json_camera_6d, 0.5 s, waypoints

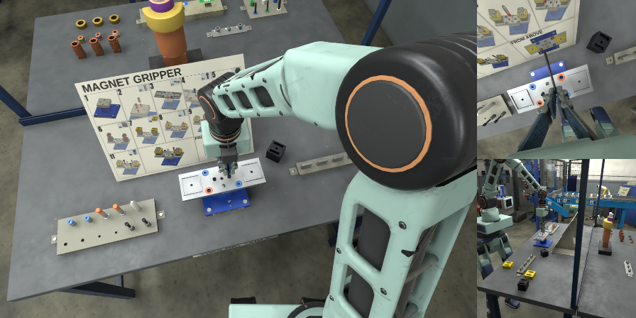R -26 22 760, 0 45 89, 98 -16 8, 4. Base. Camera 824, 0 -46 -89
{"arm": {"position": [-0.026, 0.022, 0.760], "rotation": [-0.176, -0.877, 0.448, 0.984, -0.157, 0.078], "gripper": 0.004}, "base": [0.000, 0.000, 0.000]}

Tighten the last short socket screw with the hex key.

{"arm": {"position": [-0.062, 0.031, 0.744], "rotation": [-0.227, -0.919, 0.322, 0.974, -0.205, 0.100], "gripper": 0.000}, "base": [0.000, 0.000, 0.000]}
